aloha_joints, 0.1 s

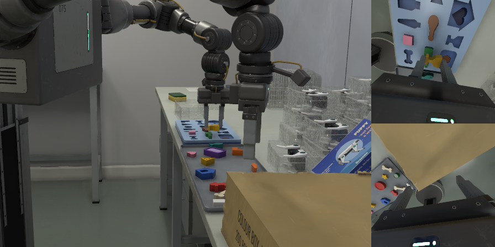R joints 109 22 -114 87 -75 19 154, 582 -206 204, 0 0 -100, 0 -100 0, 110. L joints 99 77 -118 106 -71 -3 45, 387 539 68, 0 -1 -100, 96 29 -1, 37. Torso joints 692. Camera 656 -1138 452, -21 95 -22, 98 22 2
[1.725, 1.345, -2.051, 1.847, -1.242, -0.047, 0.784, 0.34, 1.903, 0.381, -1.985, 1.511, -1.303, 0.324, 2.681, 1.00, 0.692]

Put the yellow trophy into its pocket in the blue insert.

[1.722, 1.328, -2.066, 1.648, -1.222, 0.009, 0.641, 0.25, 1.904, 0.381, -1.985, 1.511, -1.304, 0.325, 2.681, 1.00, 0.692]
